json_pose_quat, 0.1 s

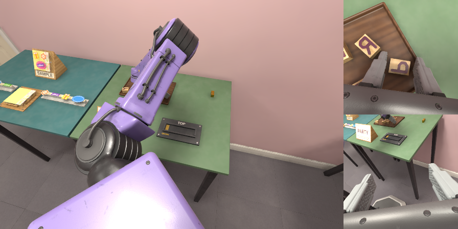R 335 -187 1110, 13 90 -43, 98 -17 -6, 94. L 414 611 872, 57 1 -82, 3 -100 0, 47. Base. Head 56 52. Camera 92 62 1493, 35 51 -79, 83 -56 0
{"right": {"position": [0.335, -0.187, 1.110], "rotation": [0.364, -0.654, -0.534, -0.393], "gripper": 0.094}, "left": {"position": [0.414, 0.611, 0.872], "rotation": [0.003, -0.954, -0.013, -0.299], "gripper": 0.047}, "base": [0.000, 0.000, 0.000], "head": [0.975, 0.908]}

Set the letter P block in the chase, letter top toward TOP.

{"left": {"gripper": 0.026}, "head": [0.974, 0.908]}
